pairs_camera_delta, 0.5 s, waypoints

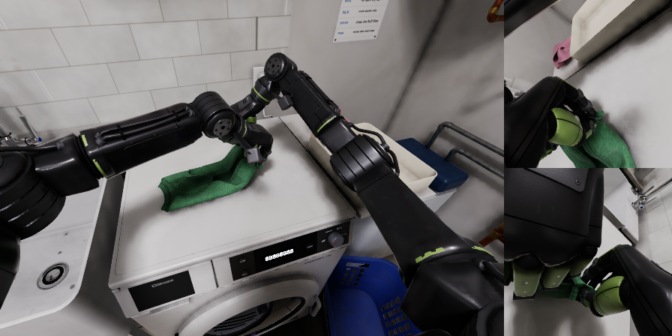R -31 -82 655, -2 66 75, -97 16 -17, 3, tips 15 41 122, 21 58 125, 4 59 124, -12 55 122, -28 57 109. L 9 -18 586, -7 59 81, -80 45 -40, 0, tips 16 -44 121, 21 -58 124, 4 -58 124, -12 -56 122, -27 -58 109. Base. Head -18 42. Camera 1316, 0 -74 -67

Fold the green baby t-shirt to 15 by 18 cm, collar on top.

R: position x=-43 y=-13 z=-37 rotation rx=+1.9 ry=+2.4 rz=-2.6 grip=-3 thumb thumb_x=+2 thumb_y=+8 thumb_z=-3 index index_x=+0 index_y=-6 index_z=-2 middle middle_x=+0 middle_y=-1 middle_z=-1 ring ring_x=+0 ring_y=+0 ring_z=+0 little little_x=+0 little_y=+0 little_z=+0 | L: position x=-41 y=-14 z=-35 rotation rx=+2.0 ry=+1.8 rz=-2.0 grip=+1 thumb thumb_x=+0 thumb_y=-5 thumb_z=-2 index index_x=+0 index_y=+3 index_z=-1 middle middle_x=+0 middle_y=+1 middle_z=-1 ring ring_x=+0 ring_y=+0 ring_z=+0 little little_x=+0 little_y=+0 little_z=+0 | base forward=+0 left=+0 turn_left=+0.0
